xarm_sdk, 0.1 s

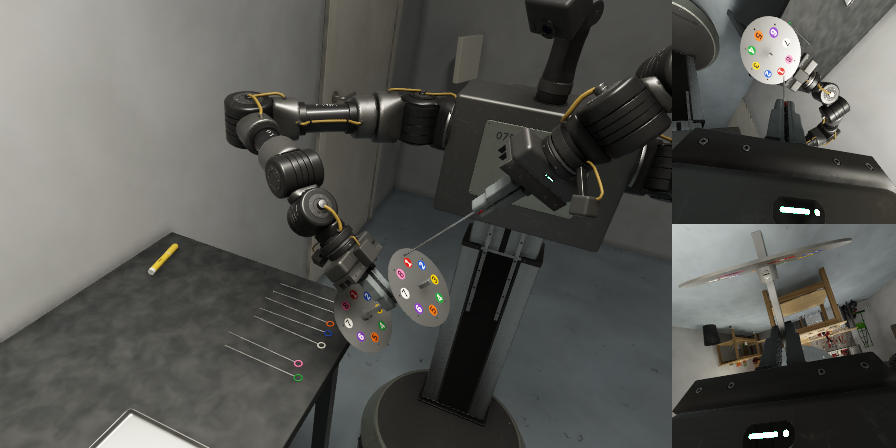R 461 -166 1040, 0 78 -62, -99 7 9, 8. L 465 -54 1267, -10 -61 -79, 38 -76 53, 3. Camera 1127 -26 1576, -81 -31 -50, -41 91 9
right.set_servo_cartesian([461.1, -166.2, 1039.6, 171.9, 51.3, -100.2])
right.set_gripper_position(59)
left.set_servo_cartesian([465.4, -54.4, 1266.9, 146.0, 17.6, 14.9])
left.set_gripper_position(20)

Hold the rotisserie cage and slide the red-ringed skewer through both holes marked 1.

right.set_servo_cartesian([461.0, -166.4, 1040.6, 171.9, 51.4, -100.3])
right.set_gripper_position(0)
left.set_servo_cartesian([463.6, -63.8, 1254.4, 145.8, 18.1, 14.4])
left.set_gripper_position(2)
